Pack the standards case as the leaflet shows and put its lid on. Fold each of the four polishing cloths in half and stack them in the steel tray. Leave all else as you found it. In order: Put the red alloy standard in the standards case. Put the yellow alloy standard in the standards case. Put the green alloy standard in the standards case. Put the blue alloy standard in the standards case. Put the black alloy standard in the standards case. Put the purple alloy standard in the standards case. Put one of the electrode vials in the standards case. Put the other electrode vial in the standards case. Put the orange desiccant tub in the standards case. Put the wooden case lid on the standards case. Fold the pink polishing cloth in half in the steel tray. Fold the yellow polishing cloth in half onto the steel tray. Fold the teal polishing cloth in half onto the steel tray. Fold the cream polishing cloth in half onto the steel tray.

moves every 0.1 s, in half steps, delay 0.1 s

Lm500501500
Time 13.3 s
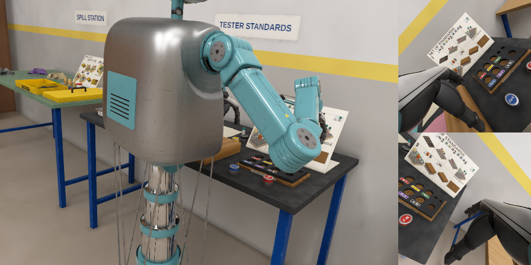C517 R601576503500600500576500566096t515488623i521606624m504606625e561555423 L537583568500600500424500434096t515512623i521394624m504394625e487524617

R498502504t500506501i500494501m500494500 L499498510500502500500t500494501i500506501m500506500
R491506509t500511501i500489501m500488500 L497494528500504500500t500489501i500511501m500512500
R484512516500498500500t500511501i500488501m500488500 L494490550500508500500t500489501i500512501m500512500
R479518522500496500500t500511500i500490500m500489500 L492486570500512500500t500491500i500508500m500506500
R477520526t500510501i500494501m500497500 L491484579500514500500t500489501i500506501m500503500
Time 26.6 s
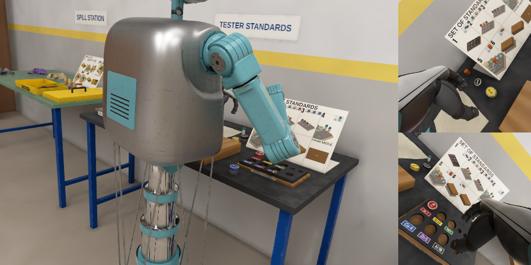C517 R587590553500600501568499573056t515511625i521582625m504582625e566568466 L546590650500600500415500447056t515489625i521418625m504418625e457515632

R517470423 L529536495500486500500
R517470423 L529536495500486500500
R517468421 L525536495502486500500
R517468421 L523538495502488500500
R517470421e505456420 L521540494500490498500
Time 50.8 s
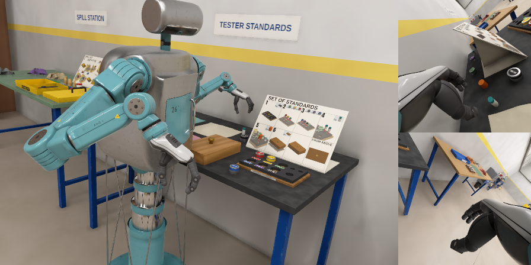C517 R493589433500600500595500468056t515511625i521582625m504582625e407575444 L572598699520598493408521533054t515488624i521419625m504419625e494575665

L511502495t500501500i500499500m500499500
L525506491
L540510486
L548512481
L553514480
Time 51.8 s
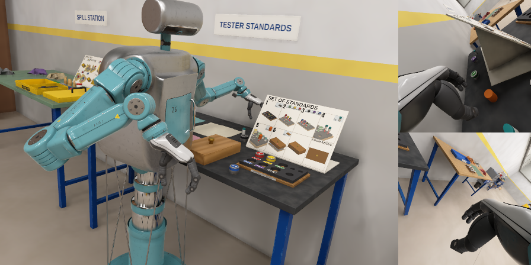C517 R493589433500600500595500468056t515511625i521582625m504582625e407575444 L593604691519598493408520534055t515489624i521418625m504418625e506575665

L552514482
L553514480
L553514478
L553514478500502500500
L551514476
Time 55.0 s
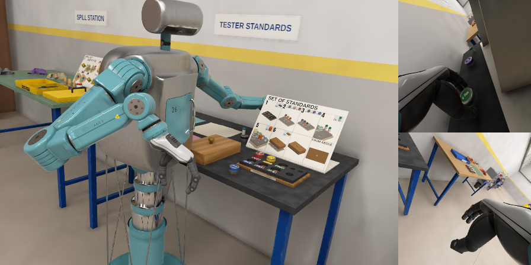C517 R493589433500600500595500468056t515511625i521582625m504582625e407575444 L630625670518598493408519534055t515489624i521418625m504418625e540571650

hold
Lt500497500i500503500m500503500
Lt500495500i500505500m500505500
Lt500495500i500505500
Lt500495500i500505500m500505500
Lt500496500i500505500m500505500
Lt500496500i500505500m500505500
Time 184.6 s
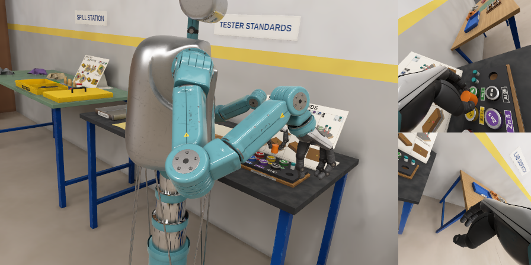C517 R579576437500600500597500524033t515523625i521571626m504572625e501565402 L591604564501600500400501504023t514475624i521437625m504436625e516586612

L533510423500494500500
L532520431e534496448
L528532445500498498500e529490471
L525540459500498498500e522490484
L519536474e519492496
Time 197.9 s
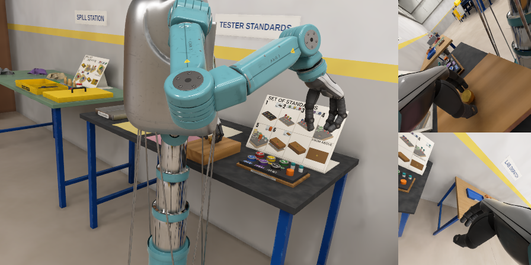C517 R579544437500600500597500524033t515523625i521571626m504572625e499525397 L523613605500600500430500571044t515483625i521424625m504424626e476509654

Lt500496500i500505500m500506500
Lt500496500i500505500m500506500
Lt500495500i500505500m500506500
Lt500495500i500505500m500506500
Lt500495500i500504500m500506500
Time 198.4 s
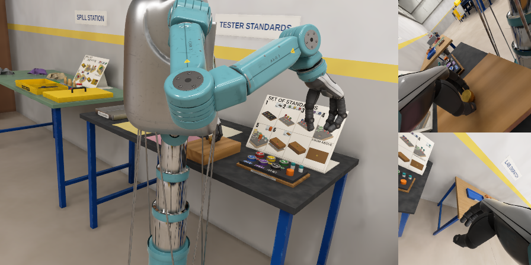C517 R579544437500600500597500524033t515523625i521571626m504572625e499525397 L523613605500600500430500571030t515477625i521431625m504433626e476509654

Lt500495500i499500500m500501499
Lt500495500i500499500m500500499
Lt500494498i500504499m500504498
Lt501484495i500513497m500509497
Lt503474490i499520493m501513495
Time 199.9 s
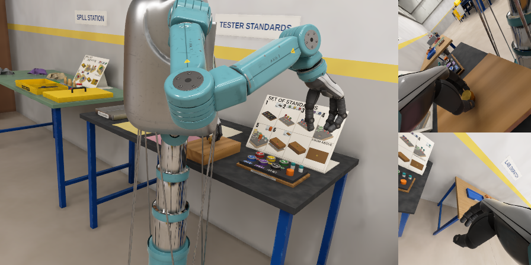C517 R579544437500600500597500524033t515523625i521571626m504572625e499525397 L523613605500600500430500572021t515471624i521435625m504437626e476509654

L506468501
L508466503t503474491i499517494m501510496
L508466503t502479493i499514496m501509497
L507468505t502475491i499516494m501510496
L508474503t503472489i499518493m500511495
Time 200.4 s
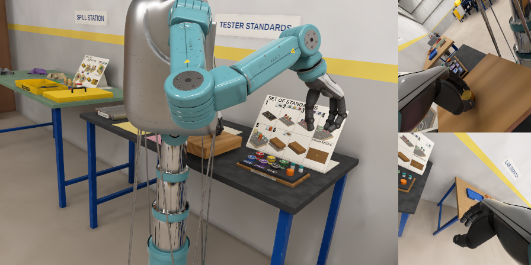C517 R579544437500600500597500524033t515523625i521571626m504572625e499525397 L524605606500600500430500571021t516472624i521435625m504437626e476502656

L508482501t503471489i499519493m500512495
L506488501
L504492500
hold
hold
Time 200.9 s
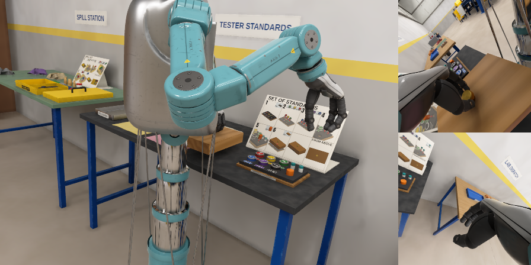C517 R579544437500600500597500524033t515523625i521571626m504572625e499525397 L526601606500600500430500571020t516472624i521435625m503438625e478497657

hold
hold
L506496497500496500500e490508497
L515494494500490500500e481518494
L525492491500484500500
L531490490500480500500
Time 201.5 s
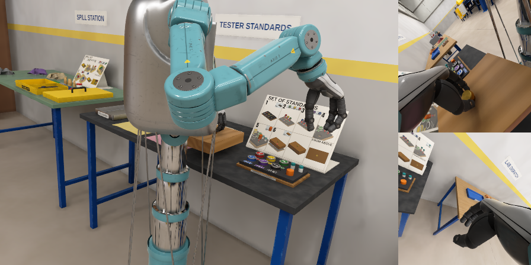C517 R579544437500600500597500524033t515523625i521571626m504572625e499525397 L527600606500600500428500569020t516472624i521435625m503438625e476499657

L534490488500478498500
L534490488500478498500
L534488488500478500500
L536488488500478500500t501471488
L536490488500478498500
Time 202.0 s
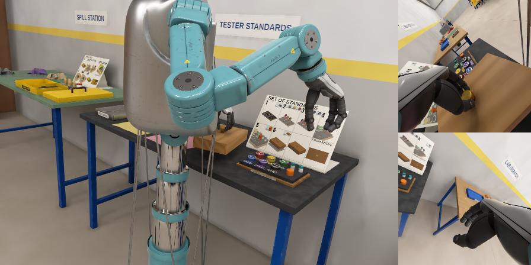C517 R579544437500600500597500524033t515523625i521571626m504572625e499525397 L536598603500600501415500553020t516472624i521435625m503438625e469509653

L534488488500478498500
L532490486500480500500
L532492486500480500500
L532494484500478498500
L530494481500478498500
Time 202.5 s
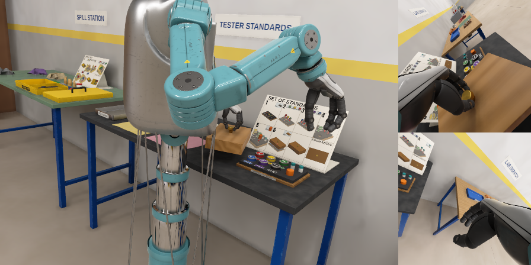C517 R579544437500600500597500524033t515523625i521571626m504572625e499525397 L545596600500600501406500535020t515471624i522435625m503437626e466523646

L529496479500478500500
L529498479500478500500
L529498479500478500500
L529498477500478500500
L529496477500478498500
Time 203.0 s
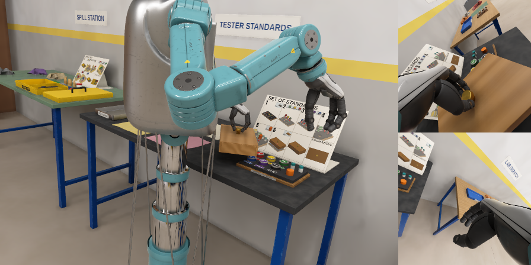C517 R579544437500600500597500524033t515523625i521571626m504572625e499525397 L553595594500600501401500515020t515471624i522435625m503437626e467539634

L527496477500480498500
L527498477500480500500
L529498477500478500500
L529498477500478500500
L527498477500478500500
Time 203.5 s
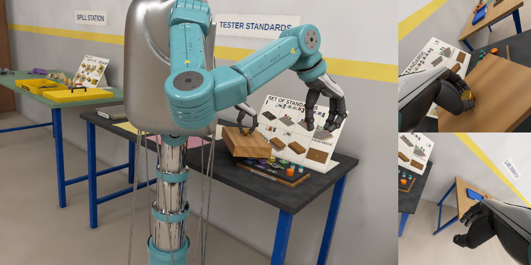C517 R579544437500600500597500524033t515523625i521571626m504572625e499525397 L561595588500600501400500494020t515471624i522435625m503437626e472551620

L529498479500478500500
L529498479500480500500
L529496477500480500500
L527498477500478500500
L529498477502478498500
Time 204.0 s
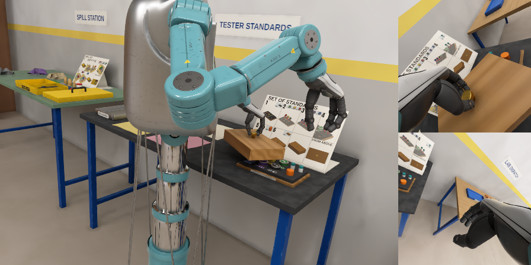C517 R579544437500600500597500524033t515523625i521571626m504572625e499525397 L569595582499600501403500475020t515471624i522435625m503437626e480559606

L529500475502478500500
L531500473500478500500e544508465
L535500472500478500500e551502480
L538502470500480500500e557500480
L538502468500480500500e557498478
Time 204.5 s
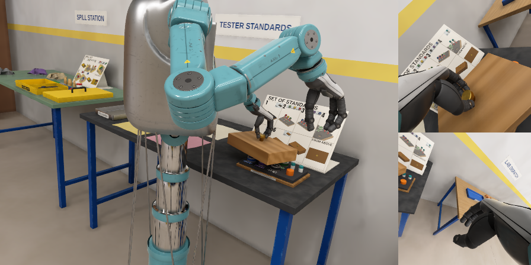C517 R579544437500600500597500524033t515523625i521571626m504572625e499525397 L577596575499600501411500455020t515471624i522435625m503437626e491562595

L538502468500478500500e557496478
L538502468500478500500e557492478
L534500470500482498500e554490482
L529500475500484498500e546490487
L522500482498488500500e534492486
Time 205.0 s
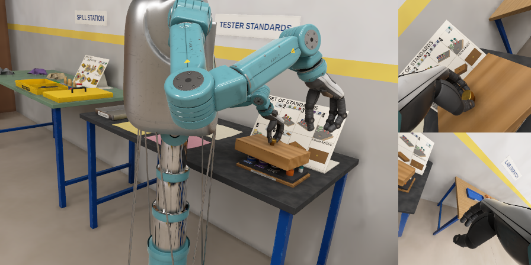C517 R579544437500600500597500524033t515523625i521571626m504572625e499525397 L588597567499600501421500438020t515471624i522435625m503437626e506560589

L514500487498492500500
L507498493500496500500
hold
hold
hold
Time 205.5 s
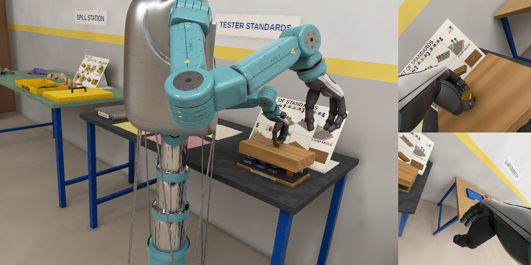C517 R579544437500600500597500524033t515523625i521571626m504572625e499525397 L591597564499600501426500433020t515471624i522435625m503437626e511559586

hold
hold
hold
L500504502500498500500
L498508502
L498512502500498500500
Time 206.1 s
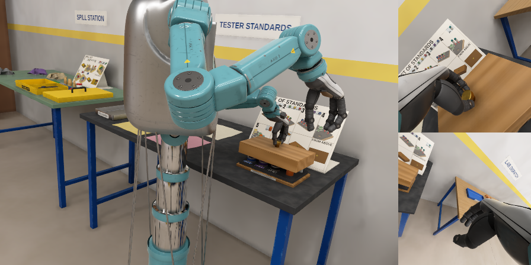C517 R579544437500600500597500524033t515523625i521571626m504572625e499525397 L591598564499600501426500433020t515471624i522435625m503437626e511559586

L498516502500498498500
L500520500e500500504
L500520500e505498511
L500516500e509496513
L500514500e507498511
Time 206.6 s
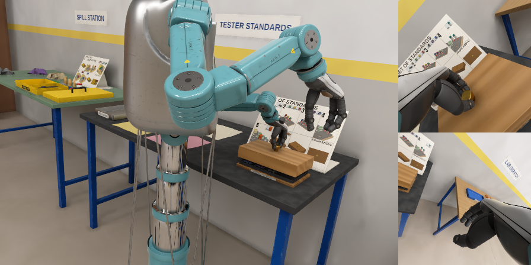C517 R579544437500600500597500524033t515523625i521571626m504572625e499525397 L591603564500600501427501432020t515471624i522435625m503437626e511559587

L500510500e506498505
L498506500t502472490i498520493m502512495
hold
L500500500
hold
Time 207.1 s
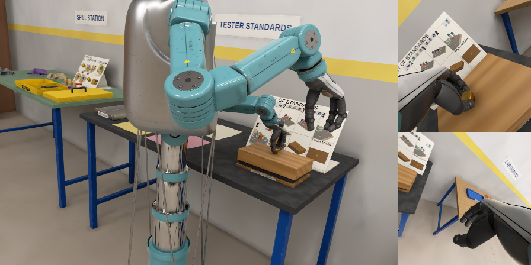C517 R579544437500600500597500524033t515523625i521571626m504572625e499525397 L591605564500600501427501432021t515472624i520435625m504437626e511559589

hold
hold
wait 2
L498498500
L496500500
hold
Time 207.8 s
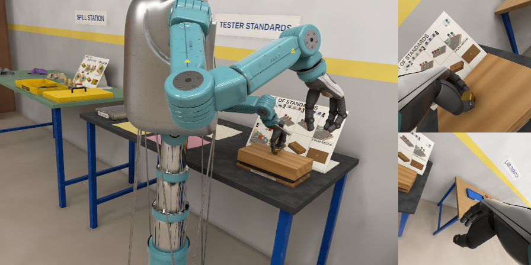C517 R579544437500600500597500524033t515523625i521571626m504572625e499525397 L591606564500600501427501432021t515472624i520436625m504438626e511559589

hold
hold
hold
L500500500
L500504500
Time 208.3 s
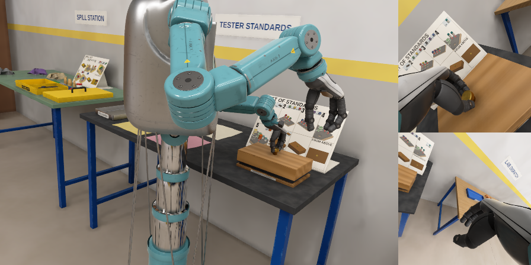C517 R579544437500600500597500524033t515523625i521571626m504572625e499525397 L590606564500600501427501432021t515473624i520436625m504438626e511559589

L500506500
L500506500
L500506500
L500508500
L500506500
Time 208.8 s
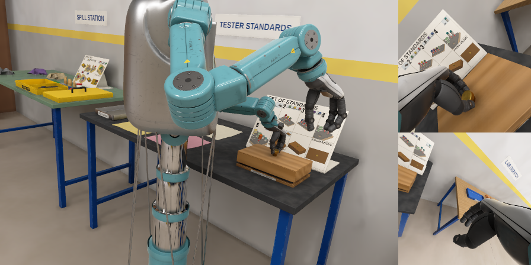C517 R579544437500600500597500524033t515523625i521571626m504572625e499525397 L590608564500600501427501432021t515473624i520436625m504438626e511559589

L500504500
L500504500t502470488i500518493m500510495
L498504500
hold
L500500500
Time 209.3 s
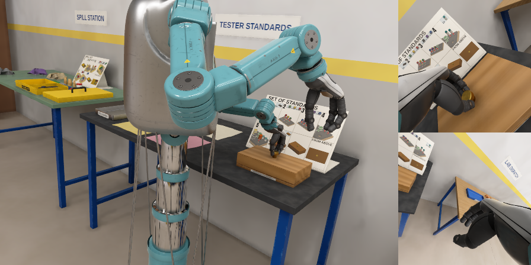C517 R579544437500600500597500524033t515523625i521571626m504572625e499525397 L590610564500600501427501432020t515472624i520436625m503438625e511559588

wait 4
L500500500
hold
L500500500
hold
hold
L500502500t501485496i500510497m501505498
Lt500501500i500501500m500501500
Li500499500m500499500
Lt500501500i500498500m500498500
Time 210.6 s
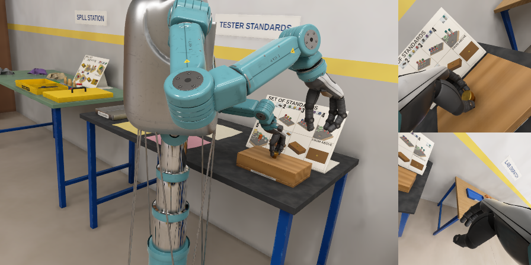C517 R579544437500600500597500524033t515523625i521571626m504572625e499525397 L590610564500600501427501432023t515474624i521435625m503437626e511559588

Lt500501500i500498500m500498500
Lt500502500i500497500m500497500
Lt500508500i500491500m500489500
Lt500512500i500487500m501485500
Lt500509500i500491500m501488500
Lm501495500
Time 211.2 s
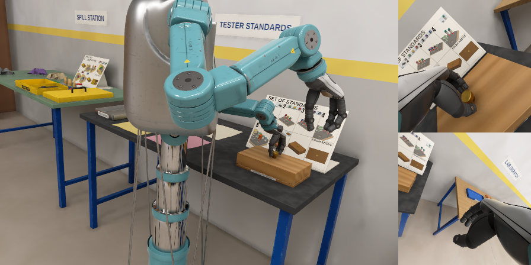C517 R579544437500600500597500524033t515523625i521571626m504572625e499525397 L590610564500600501427501432045t515483624i521423625m504423626e511559588

L500500500
hold
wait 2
L500488500
L500474500
L500458500
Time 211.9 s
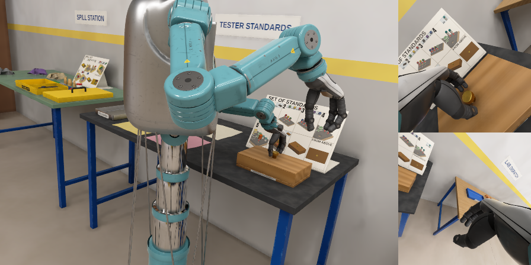C517 R579544437500600500597500524033t515523625i521571626m504572625e499525397 L590609564500600501427501432050t515486624i521421625m504421626e511559588

L500450500
L500458500
L500474500
L500488500
hold
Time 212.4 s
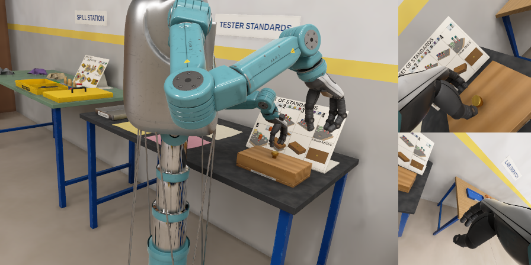C517 R579544437500600500597500524033t515523625i521571626m504572625e499525397 L590599564500600501427501432050t515486624i521421625m504421626e512559589

hold
hold
R504502504500496500500t500496500i500504500m500504500 L497496494502506500500
R509502511500494500500t500492500i500508500m500508500 L495492487502516500500
R514504520500490500500 L492488483500524500500e497500522
R515506526500488500500 L488484479498530502500
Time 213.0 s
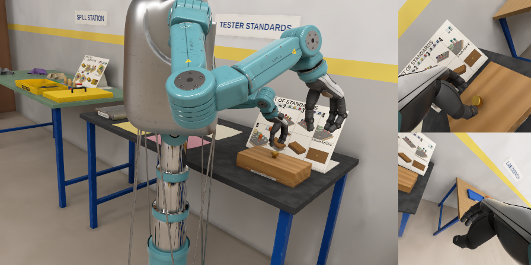C517 R580544438500600500596500527040t515519625i521575626m504575626e500524397 L590598563500600502423501436050t515486624i521421625m504421626e511559589

R517508528500486500500 L489482475500534502500
R517506526500486500500 L489482473500536500500
R517506526500486500500 L487482474500536500500
R517506526500486500500 L487482474500536500500
R519508528500484500500 L489482475500534502500
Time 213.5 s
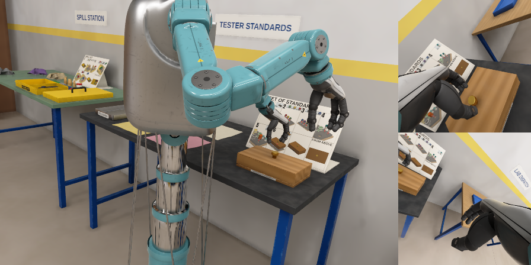C517 R584546446500600500592500539049t515515625i521579626m504579626e507524398 L587593556500600502407501463050t515486624i521421625m504421626e510558596

R519508528502484498500 L489480475498534502500
R517506526502486498500 L489480475498534500500
R517506526500486500500 L489482475500534500500
R517506526500486500500 L489482475500534500500
R517506526500486500500 L489480473500536500500e516488522
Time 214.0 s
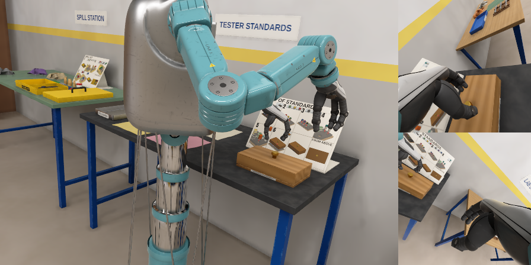C517 R589548453500600500586500551049t515515625i521579626m504579626e515526401 L583588549500600502400500495050t515486624i521421625m504421626e511557601

R517508528500486500500 L489482475500536502500
R519506528500486500500 L489482475500534502500
R519506526500486500500 L489482475498534500500
R517506526500486498500 L489482475498534500500
R517506526500486498500 L489480475500534502500
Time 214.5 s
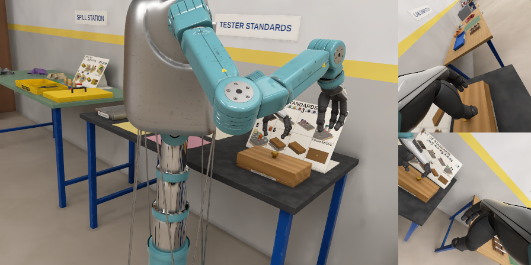C517 R594550460500600500578500562049t515515625i521579626m504579626e522529407 L580583542501600501404500527050t515486624i521421625m504421626e515554605

R517508528500486500500 L489480475500534502500
R517508526500486500500 L489482475500536500500
R517506526500486500500 L489482475500536500500
R517506526500486500500 L487482472500534502500
R517506526500486500500 L489482473498534502500
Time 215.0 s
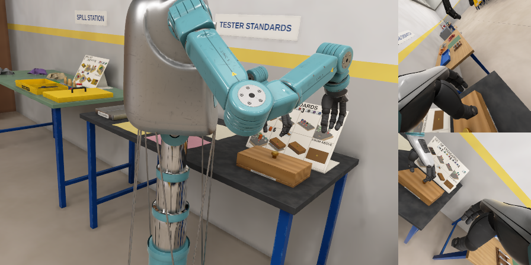C517 R599551468500600500569500572049t515515625i521579626m504579626e529531412 L577578535501600502418500557050t515486624i521421625m504421626e520551607

R519506528500486500500 L489482475498534502500
R519508528500486500500 L489482475500534500500
R517508526502486500500 L489480475500534500500
R517506526502484498500 L487480474500536502500
R517506526500486498500 L489482475500536502500
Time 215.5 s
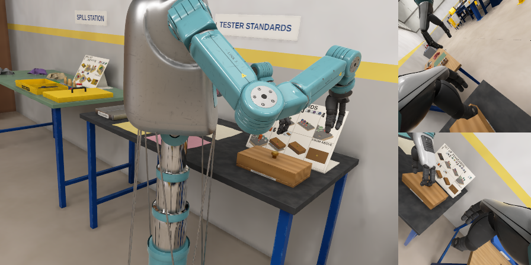C517 R603553475499600500559500581049t515515625i521579626m504579626e536532419 L574573528501600501440500580050t515486624i521421625m504421626e527547607

R517506528500486500500 L489482473500534500500
R517506526500486500500 L489482475498534500500
R517508526500486500500 L489482475498534502500
R517506528500486500500 L489480475500534502500
R517506526500486500500 L489480475500534500500
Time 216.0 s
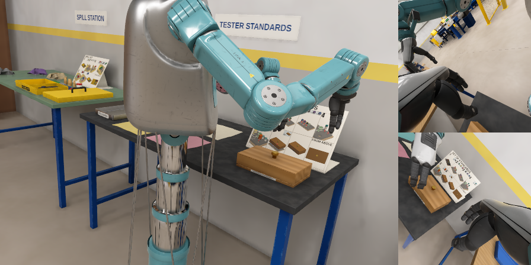C517 R608555482500600500547500588049t515515625i521579626m504579626e542531425 L571568521500600500470500595050t515486624i521421625m504421626e535543604

R519508526500486498500 L489482473500534500500
R519508526500486498500 L487482472500536500500
R517506526500486500500 L487480474500536500500
R517506526500486500500 L489482477500534502500
R515506526500486500500 L491484477500530502500
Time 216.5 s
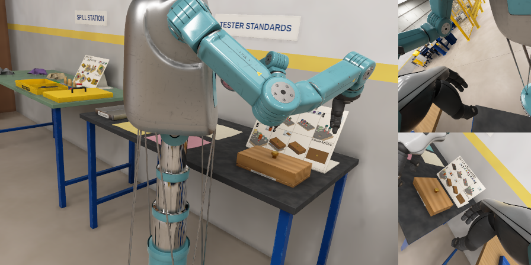C517 R613557490500600500535500594049t515515625i521579626m504579626e549530433 L568562514501600500503499600050t515486624i521421625m504421626e542538598

R514504522500488500500 L492486479500526500500
R508504515500492500500 L494488485500520500500
R507502511 L495492489500514500500
R504502504500498500500
L498500498
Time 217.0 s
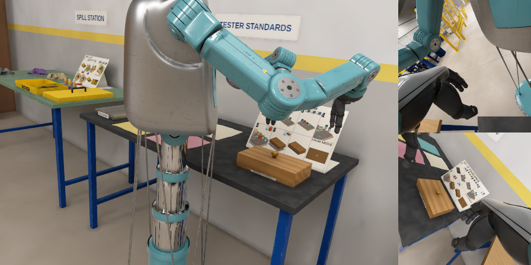C517 R616558495500600500526500597049t515515625i521579626m504579626e553528439 L566559509500600500525499597050t515486624i521421625m504421626e546535592

hold
hold
B500500501
B498502507
B493507519
B489513533
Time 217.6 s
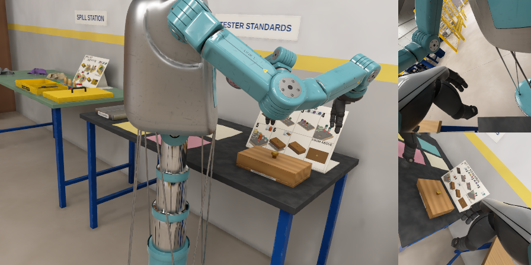C517 R616559496499600500525500597049t515515625i521579626m504579626e553528440 L565559509500600501524499597050t515486624i521421625m504421626e546535592

B485517546
B481521556
B478523563
B476525568
R498498500500500498500 B475526571
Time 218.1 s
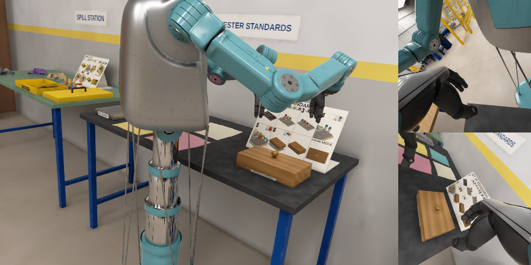C517 R609559530499600500506500600049t515515625i521579626m504579626e557528463 L557559534500600501506499600050t515486624i521421625m504421626e522535611

B475526572
B476524569
B479522563
B482519554
B485516544
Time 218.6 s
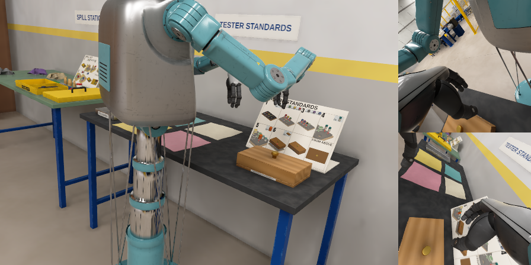C517 R587558576500600500479500598049t515515625i521579626m504579626e556528497 L536559565500600500479500598050t515486624i521421625m504421626e482535630

B489512532
B494507519
B498503508
B499505510
B499511522
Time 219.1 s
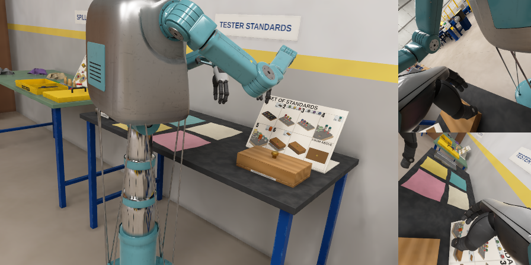C517 R575558592500600500469500595049t515515625i521579626m504580626e552528510 L525559575500600500469500595050t515486624i521421625m504421626e464535635

B497518536
B495524548
B493528558
B492532565
B492534570
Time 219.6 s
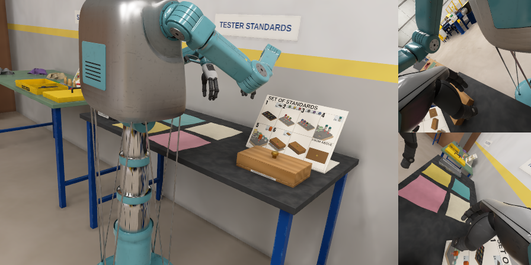C517 R559558617500600500455500589049t515515625i521579626m504579626e548528533 L512559594500600501455499589050t515486624i521421625m504421626e443535643

B492534572
B492534571
B493532566
B493528559
B494524550
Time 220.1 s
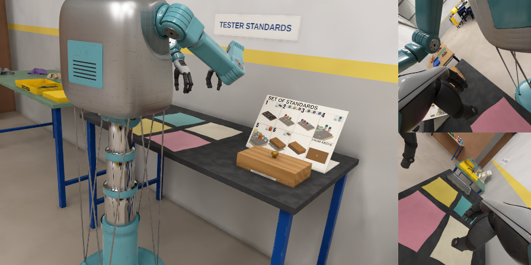C517 R519558656500600500433500574049t515515625i521579626m504579626e532528572 L480559620500600500432500574050t515486624i521421625m504421626e401535649

B496519539
B498513526
B499506513
L504500498
hold
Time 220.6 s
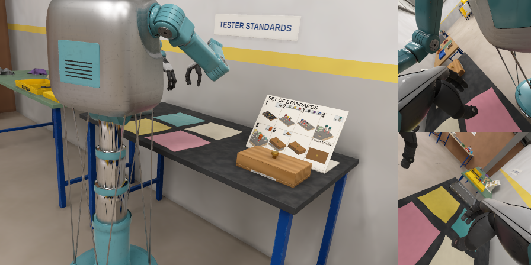C517 R496558670500600500423500564049t515515625i521579626m504580626e520528588 L462559630500600500423500564050t515486624i521421625m504421626e380535648

hold
hold
hold
R500504500 L500504500
R502514500e500514500 L502514498e500512502
